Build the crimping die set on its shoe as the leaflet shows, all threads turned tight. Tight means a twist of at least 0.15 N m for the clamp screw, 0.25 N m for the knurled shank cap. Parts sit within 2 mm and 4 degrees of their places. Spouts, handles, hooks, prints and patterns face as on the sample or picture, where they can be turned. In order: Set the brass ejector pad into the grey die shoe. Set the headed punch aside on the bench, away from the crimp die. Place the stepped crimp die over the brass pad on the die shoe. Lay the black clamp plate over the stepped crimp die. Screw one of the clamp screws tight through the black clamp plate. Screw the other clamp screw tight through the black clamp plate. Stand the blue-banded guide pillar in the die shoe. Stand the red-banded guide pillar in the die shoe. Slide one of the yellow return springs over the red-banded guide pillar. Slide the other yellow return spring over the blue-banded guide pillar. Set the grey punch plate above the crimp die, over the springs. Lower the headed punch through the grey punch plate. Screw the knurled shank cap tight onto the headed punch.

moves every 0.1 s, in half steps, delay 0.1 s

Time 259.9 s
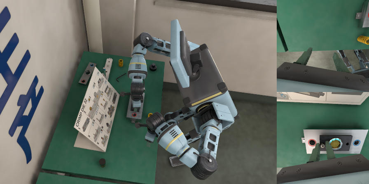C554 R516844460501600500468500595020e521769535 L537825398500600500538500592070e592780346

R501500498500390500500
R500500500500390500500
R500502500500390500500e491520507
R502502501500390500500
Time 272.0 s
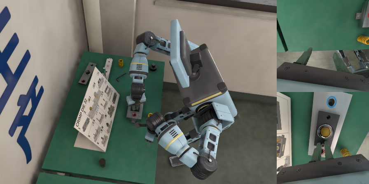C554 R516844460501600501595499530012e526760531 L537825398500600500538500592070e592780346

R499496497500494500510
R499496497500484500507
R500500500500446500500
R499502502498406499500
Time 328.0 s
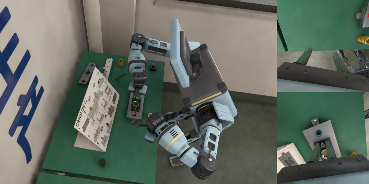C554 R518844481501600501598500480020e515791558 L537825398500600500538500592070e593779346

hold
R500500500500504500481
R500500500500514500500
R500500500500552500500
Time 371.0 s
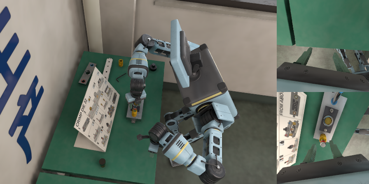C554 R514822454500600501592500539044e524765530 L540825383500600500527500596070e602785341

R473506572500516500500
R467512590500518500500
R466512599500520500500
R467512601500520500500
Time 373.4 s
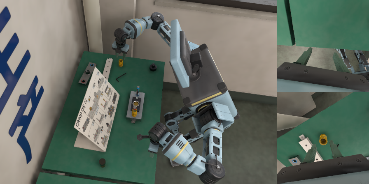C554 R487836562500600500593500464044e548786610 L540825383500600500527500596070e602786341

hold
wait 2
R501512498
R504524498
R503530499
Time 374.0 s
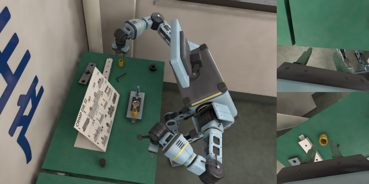C554 R487838562500600500593500464044e547787610 L540825383500600500527500596070e602786341

R501530498
R501530498
R500528500e500500500
R499524502
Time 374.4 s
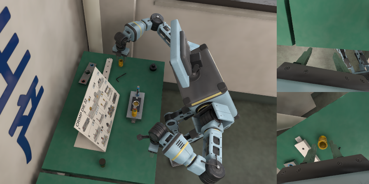C554 R487844562500600500593500464044e547788610 L540825383500600500527500596070e602785341

R500520500
R500514500
hold
hold
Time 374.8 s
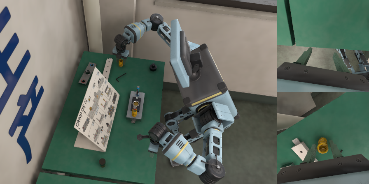C554 R487848562500600500593500464044e547789610 L540825383500600500527500596070e602785341

hold
R500500500500502500460
R500500500500502500460
R500500500500500500460
hold
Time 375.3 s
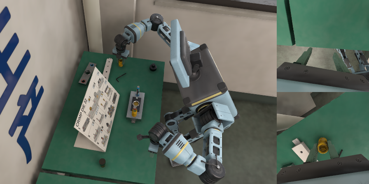C554 R487848562500600500593500464031e547789610 L540825383500600500527500596070e602785341

hold
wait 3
R501486498
R503472495500498500500
R511464478500492500500
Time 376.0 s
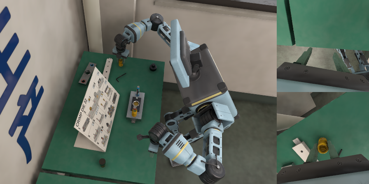C554 R487845561500600500593500464031e547788610 L540825383500600500527500596070e602785341

R519462457500486500500
R529460433502480501500
R536458417500474500500
R540454410500472500500e474464466
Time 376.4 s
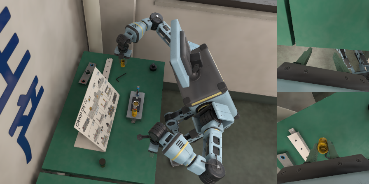C554 R493836548500600500598501478031e544784607 L540825383500600500527500596070e602785341

R541452408500472500500e473460460
R540452407498470499500e471460455
R540454407498470499500e470462449
R541452408500470500500e471458443
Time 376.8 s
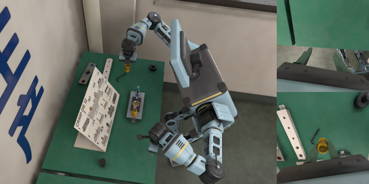C554 R502826528500600500600500500031e538775597 L540825383500600500527500596070e602786341

R542452406500470500500e472458439
R542454406498470499500e475458433
R541456408498472499500
R540458410500472500500
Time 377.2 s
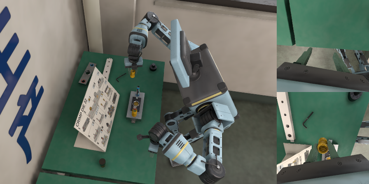C554 R511816508500600500597500523031e532766582 L540825383500600500527500596070e602785341

R538462413500472500500
R532476428498478499500
R523492446498486499500
R513510471500492500500
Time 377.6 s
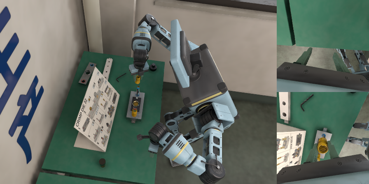C554 R519811492500600500592500538031e529761569 L540825383500600500527500596070e602785341

R504522489500496500500
hold
R499504502
R500500500
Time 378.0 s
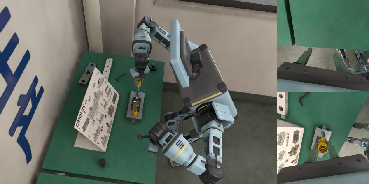C554 R519814491500600500592500540031e528762567 L540825383500600500527500596070e602785341

hold
hold
hold
R500510500
R500520500
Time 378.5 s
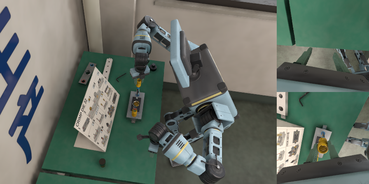C554 R519814490500600500592500540031e527762567 L540825383500600500527500596070e602785341

R500524500501500498500
R500528500
R500540500
R500550500
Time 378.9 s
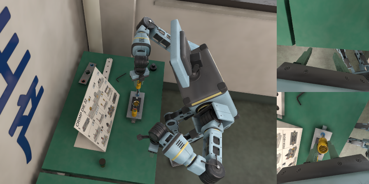C554 R519821490501600500592499540031e526765567 L540825383500600500527500596070e602785341

R500556500e491516499
R500556500
R500554500
R500550500
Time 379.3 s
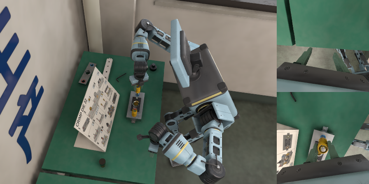C554 R519834490501600500592499540031e523769567 L540825383500600500527500596070e603785341

R500536500
R500524500
R500516500
R499514502
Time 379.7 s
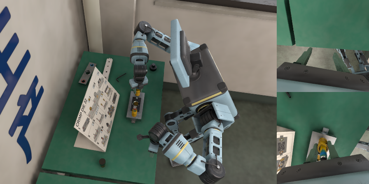C554 R519840490501600500592499540031e522772566 L540825383500600500527500596070e603785341

R499508502
hold
hold
R500504500500500500513
hold
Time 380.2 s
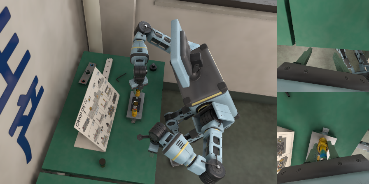C554 R519840490500600500592500540033e522773567 L540825383500600500527500596070e603785341

hold
hold
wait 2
R500486500500500500526
R500470500
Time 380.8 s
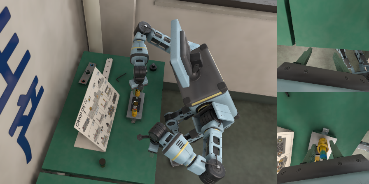C554 R519841490501600500592500540044e522773567 L540825383500600500527500596070e603785341

R500458500
R500452500
R500448500
R500448500
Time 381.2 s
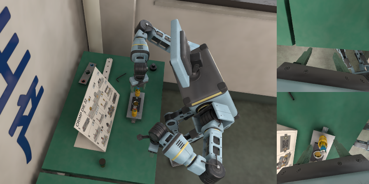C554 R519831490500600500592500540070e524768567 L540825383500600500527500596070e603785341

R496452502500498500500
R493460508500492500500
R480482518500478500500e506498513
R464504529502462501500
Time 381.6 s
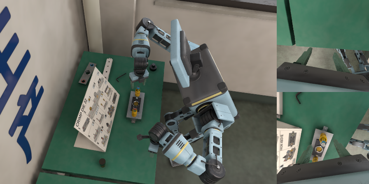C554 R518822492500600500589500545070e526766569 L540825383500600500527500596070e602785341

R452518541502452501500
R446522547500446500500
R444520550500442500500
R442518549500440500500
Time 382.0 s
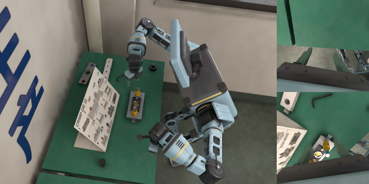C554 R507825501500600500567500574070e525773577 L540825383500600500527500596070e603785341

R442516549502440501500
R442516549502442501500
R442514549500442500500e505518522
R442514549500440500500
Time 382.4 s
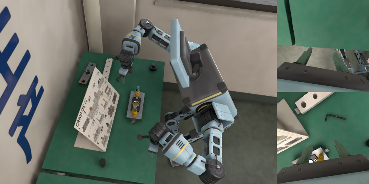C554 R495829511500600500529500596070e526779582 L540825383500600500527500596070e603786341

R442512549500440500500
R444514550500442500500
R444512550501442503500
R442512549501440503500
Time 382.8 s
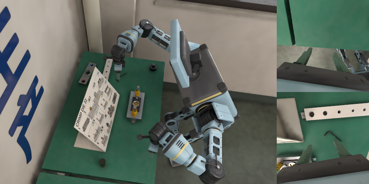C554 R482832522500600500485500599070e526784585 L540825383500600500527500596070e602786341

R443512548500440500500
R442512549500442500500
R442512549500442500500
R442510549500440500500e495506492
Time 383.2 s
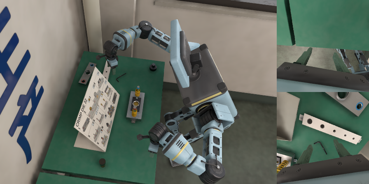C554 R469834533500600500444500583070e525787585 L540825383500600500527500596070e602786341

R442510549502440501500e490502485
R443510548502442501500
R446512547500444500500
R450508545500446500500
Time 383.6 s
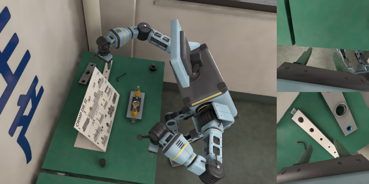C554 R457836544500600500414500551070e523789581 L540825383500600500527500596070e602785341

R463508534502460501500
R476504521501474503500
R488502509499486502500
R496500502500496500500
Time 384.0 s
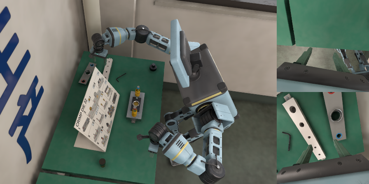C554 R450838550500600500404500527070e521790578 L540825383500600500527500596070e602785341

hold
hold
B504502500
B516507500
